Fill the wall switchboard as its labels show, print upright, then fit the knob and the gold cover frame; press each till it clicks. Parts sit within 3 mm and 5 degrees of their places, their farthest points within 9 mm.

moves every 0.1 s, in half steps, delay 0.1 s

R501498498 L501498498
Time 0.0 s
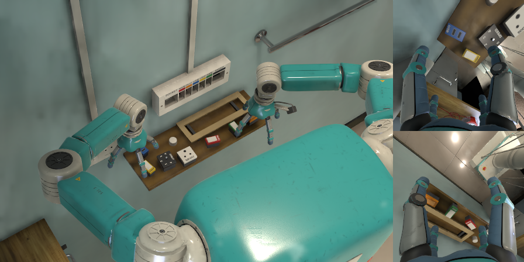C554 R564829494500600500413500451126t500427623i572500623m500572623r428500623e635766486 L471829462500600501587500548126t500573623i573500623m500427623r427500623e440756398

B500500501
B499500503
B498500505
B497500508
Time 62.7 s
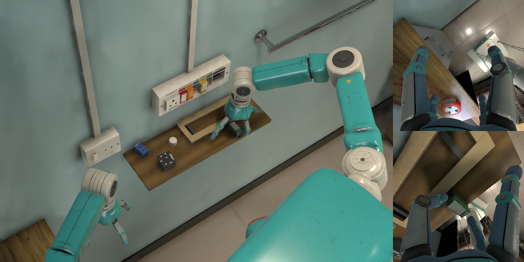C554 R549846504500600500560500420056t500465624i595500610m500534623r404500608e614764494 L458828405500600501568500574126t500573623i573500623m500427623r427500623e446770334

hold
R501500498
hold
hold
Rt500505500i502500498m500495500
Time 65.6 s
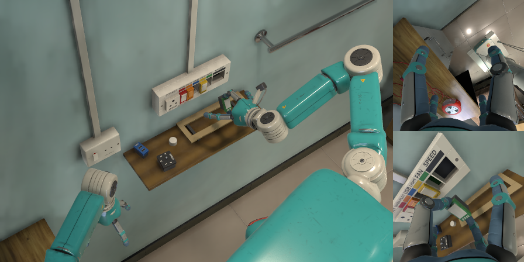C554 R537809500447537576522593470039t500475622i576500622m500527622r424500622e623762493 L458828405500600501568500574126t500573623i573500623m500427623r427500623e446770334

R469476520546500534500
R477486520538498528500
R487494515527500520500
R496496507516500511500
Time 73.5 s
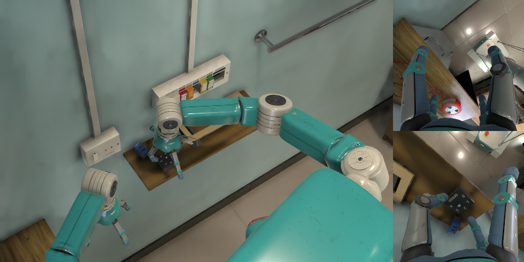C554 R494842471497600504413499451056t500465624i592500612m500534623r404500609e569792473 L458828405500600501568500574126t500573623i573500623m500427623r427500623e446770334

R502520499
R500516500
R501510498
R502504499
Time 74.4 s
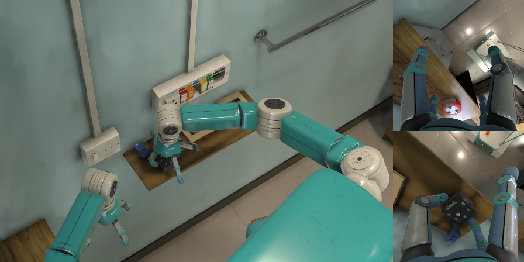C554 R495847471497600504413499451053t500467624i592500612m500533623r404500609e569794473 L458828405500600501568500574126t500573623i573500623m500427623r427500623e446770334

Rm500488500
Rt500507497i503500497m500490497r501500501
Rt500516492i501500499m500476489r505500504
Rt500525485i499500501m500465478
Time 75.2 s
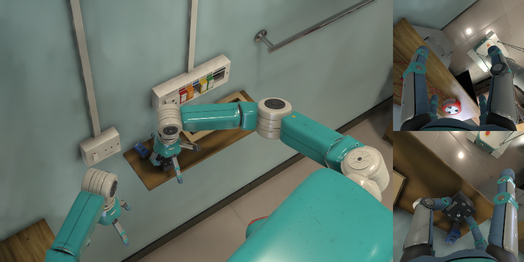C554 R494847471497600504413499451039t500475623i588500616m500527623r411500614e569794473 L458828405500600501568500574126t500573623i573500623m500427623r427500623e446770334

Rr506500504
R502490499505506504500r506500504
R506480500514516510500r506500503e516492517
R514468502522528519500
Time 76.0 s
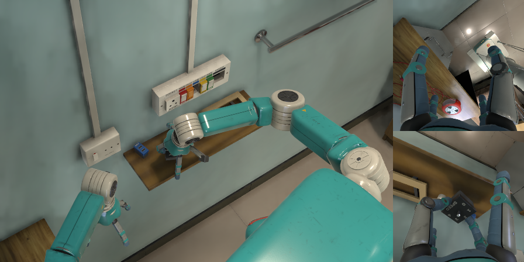C554 R502835475476590537403481484039t500475623i585500618m500527623r423500621e582793482 L458828405500600501568500574126t500573623i573500623m500427623r427500623e446770334

R577434537527544550500
R581438544527542552500
R584442549526538555500
R583444551522534559500
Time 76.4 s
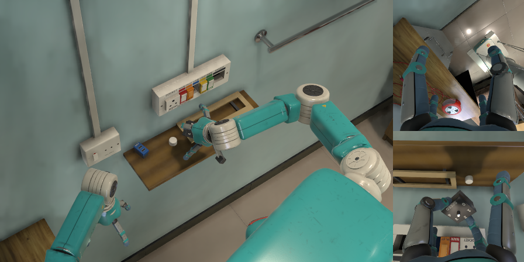C554 R519822486460566564417445505039t500475623i585500618m500527623r425500622e603795488 L458828405500600501568500574126t500573623i573500623m500427623r427500623e446770334

R580446555519528562500
R575450557521524564500
R566454559520522566500e607502492
R550462556518516568500
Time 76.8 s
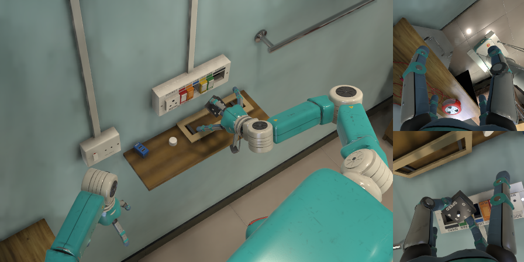C554 R535810499450533580454412507039t500475623i585500618m500527623r425500622e627796488 L458828405500600501568500574126t500573623i573500623m500427623r427500623e446770334

R532472553518512568500
R516482544516508561500
R501490534513504548500
R494494519508500529500e501520490
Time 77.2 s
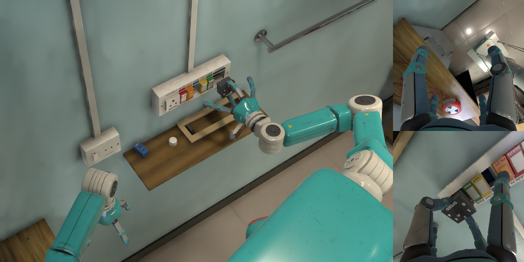C554 R539806509447501585496400498039t500475623i585500618m500527623r425500622e637802483 L458828405500600501568500574126t500573623i573500623m500427623r427500623e446770334

R496496507504500514500e499506498
hold
hold
hold
R500498500498500499500t500524487m500464478
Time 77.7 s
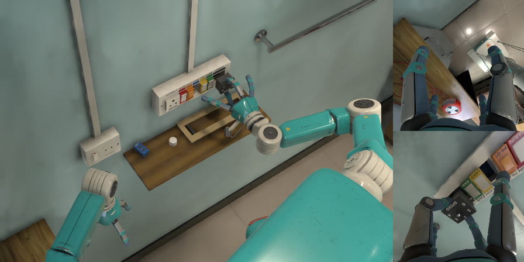C554 R539806510447496585502400497039t500475623i585500618m500527623r425500622e637802483 L458828405500600501568500574126t500573623i573500623m500427623r427500623e446770334

R498500501t500523488m500465479
R494500505498498499500t500523489m500466480
R494500507m500467481
R496496507t500522489
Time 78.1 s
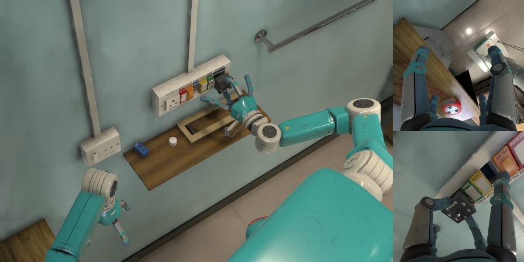C554 R537806511447497585502400498039t500475623i585500618m500527623r425500622e636802483 L458828405500600501568500574126t500573623i573500623m500427623r427500623e446770334

R496496507
R495496509t500522490m500468482
R495498509500498500500
R495498509500494500500
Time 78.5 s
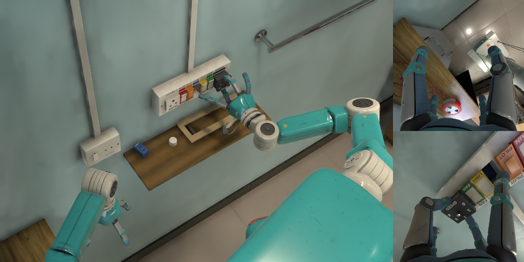C554 R536806513446497584502400498039t500475623i585500618m500527623r425500622e636802483 L458828405500600501568500574126t500573623i573500623m500427623r427500623e446770334

R495496509500488500500t500521490m500469483
R497498510500484500500
R498498508500484500500m500470484
R496498507500486500500t500520491
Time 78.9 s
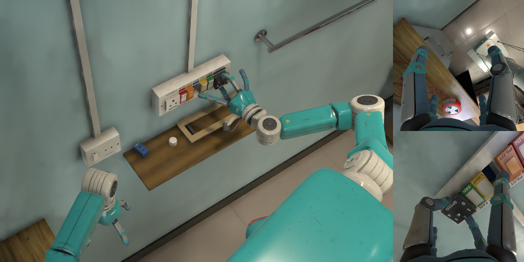C554 R535806516438497578502400498039t500475623i585500618m500527623r425500622e639798484 L458828405500600501568500574126t500573623i573500623m500427623r427500623e446770334

R496498507500490500500
R496498505
hold
hold
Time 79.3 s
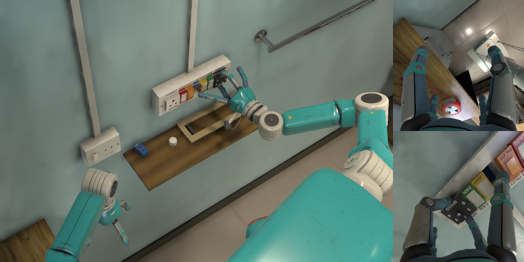C554 R534806517435497576502400498039t500475623i585500618m500527623r425500622e640797484 L458828405500600501568500574126t500573623i573500623m500427623r427500623e446770334

hold
Rt500510496m500484494
Rt500499500m500499500
Rt500498500m500501500
Rt500497500m500502500
Rt500497500m500503500
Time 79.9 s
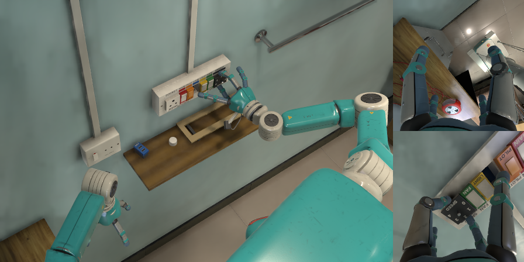C554 R534806517434497575502400498044t500472623i585500618m500529623r425500622e640797484 L458828405500600501568500574126t500573623i573500623m500427623r427500623e446770334

Rt500496500i501500500m500503500r499500499
R502496499
Ri504500497r493500497
Ri507500494r488500494
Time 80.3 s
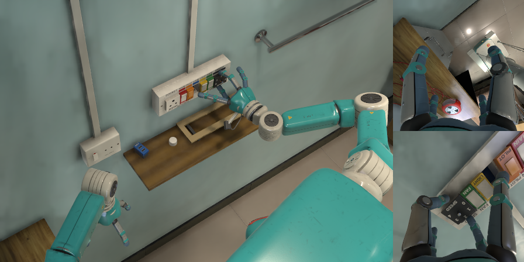C554 R534806517434497575502400498051t500468623i584500618m500532624r423500621e640797484 L458828405500600501568500574126t500573623i573500623m500427623r427500623e446770334

Ri506500495r485500491
Rr487500491
Ri510500492
Rr494500496
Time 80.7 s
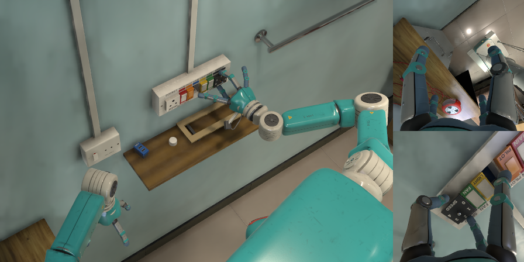C554 R534806517434497575502400498051t500468623i588500615m500532624r408500611e640797484 L458828405500600501568500574126t500573623i573500623m500427623r427500623e446770334

Ri508500493r496500497
Ri503500497
Ri502500498
hold
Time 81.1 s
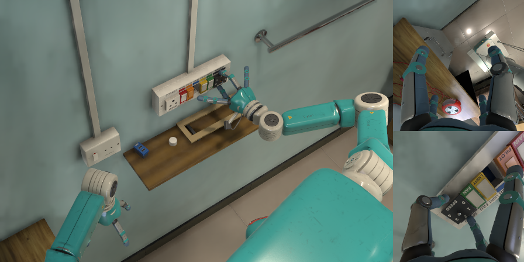C554 R534806517434497575502400498051t500468623i595500609m500532624r404500608e640797484 L458828405500600501568500574126t500573623i573500623m500427623r427500623e446770334

R504496495500502500500t500497500m500502500
R508496488498506499500
R509498482498510499500
R511498482499514498500e485510500
R508506486499512498500e487512500
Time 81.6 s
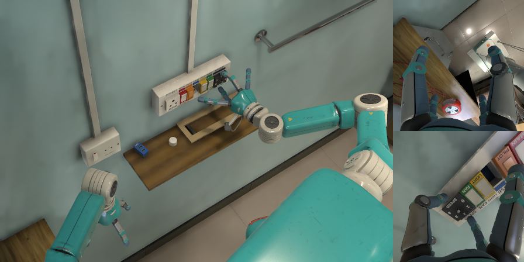C554 R535806514439499579501400499056t500465623i596500608m500534624r404500608e639799484 L458828405500600501568500574126t500573623i573500623m500427623r427500623e446770334

R505520491e493516496
R503524497
R501516502
R496506505
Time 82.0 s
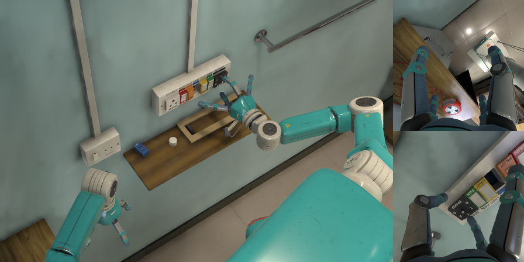C554 R536810513442500581500400500056t500465623i596500608m500534624r404500608e638801483 L458828405500600501568500574126t500573623i573500623m500427623r427500623e446770334

R493500508
R493498510
R492496512
R492496514
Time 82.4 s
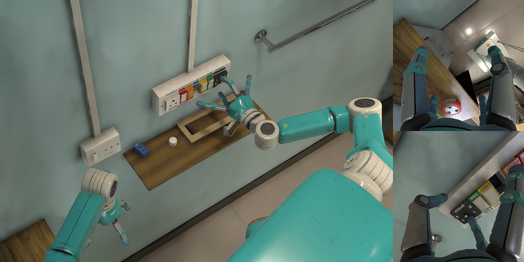C554 R535811515442499581500400500056t500465623i596500608m500534623r404500608e637802483 L458828405500600501568500574126t500573623i573500623m500427623r427500623e446770334

R491498518
R488500521m500503501
R486502525
R486504525m500504503
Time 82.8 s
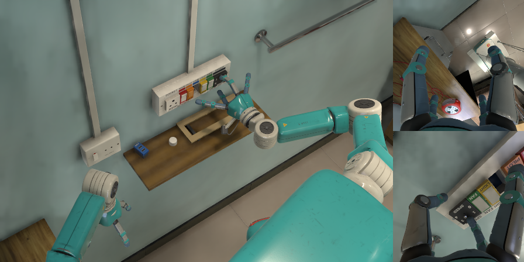C554 R534810516442498581502400498054t500465623i596500608m500532620r404500608e636802483 L458828405499600501568500574126t500573623i573500623m500427623r427500623e446770334

R489504524m500505505
hold
Rm500506507
Rm500507507
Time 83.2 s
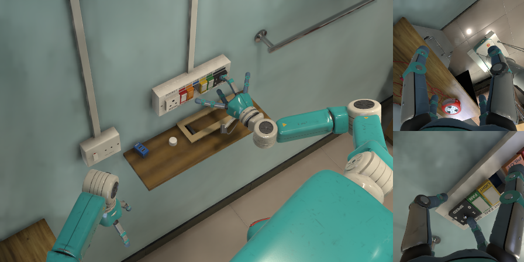C554 R534810516442497581502400498054t500465623i596500608m500532619r404500608e636803483 L459828404499600501568500574126t500573623i573500623m500427623r427500623e446770334

R494502515m500508507
R502498501498500499500m500509507
R508496488497500497500
R512494481489500488500m500509504e508476509
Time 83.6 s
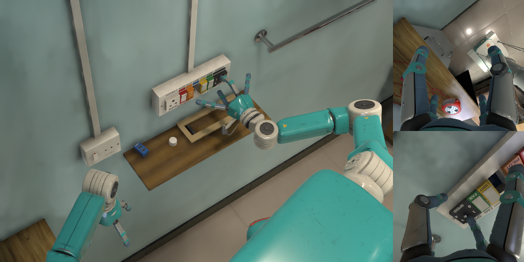C554 R535811515441496581503400497054t500465623i596500608m500532624r404500608e637803483 L458828405499600501568500574126t500573623i573500623m500427623r427500623e446770334

R512494466481500478500m500505501
R506500450475500470500m500497497
R486508440470498466500m500495496
R459516432470498466500e425504515
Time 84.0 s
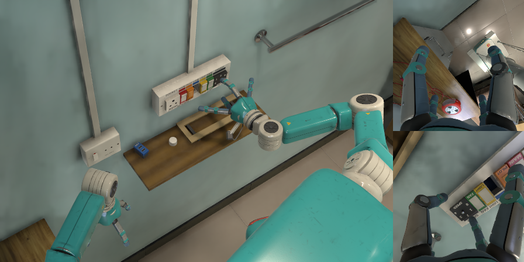C554 R536811507443519580485402512060t500465623i596500608m500538626r404500608e634798485 L458828405499600501568500574126t500573623i573500623m500427623r427500623e446770334

R433522428471496464500m500498498e391516510
R414528431471494464500e370518502
R401532438468494466500e363514491
R399534447470494466500e366508480
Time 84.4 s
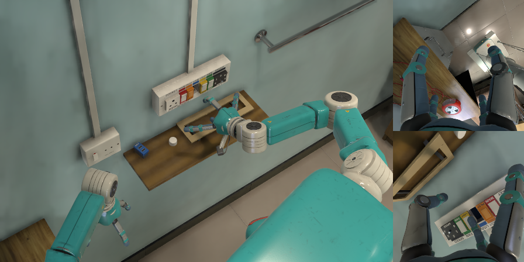C554 R523817493448546572463412530057t500465623i596500608m500535623r404500608e615801487 L458828405500600501568500574126t500573623i573500623m500427623r427500623e446770334

R395536453470494466500e372500469
R396540457470492468500e380494461
R400542463467492470500e390488457
R408546471467492470500
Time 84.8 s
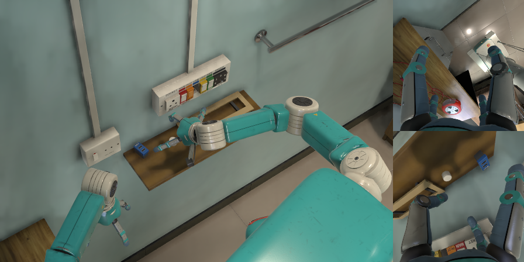C554 R498828481462576553439437547056t500465623i596500608m500535623r404500608e581800478 L458828405499600501568500574126t500573623i573500623m500427623r427500623e446770334

R422544481467490470500
R443542490469490470500
R462536493472492475500
R480528498476494483500
